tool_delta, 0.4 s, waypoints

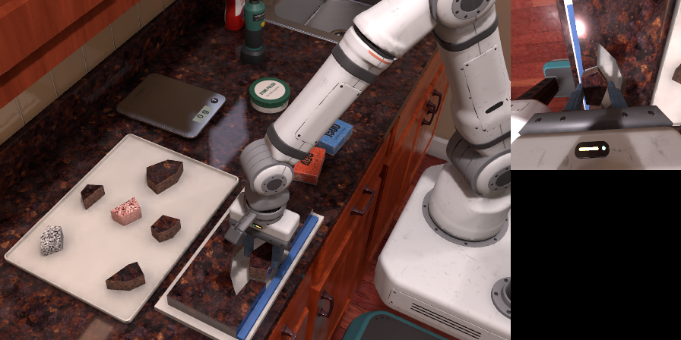R 31 920 688, 0 100 0, -88 0 47, 44. Camera 996, 1 71 70, 100 -2 0

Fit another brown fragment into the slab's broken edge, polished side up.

R499499505500498501490
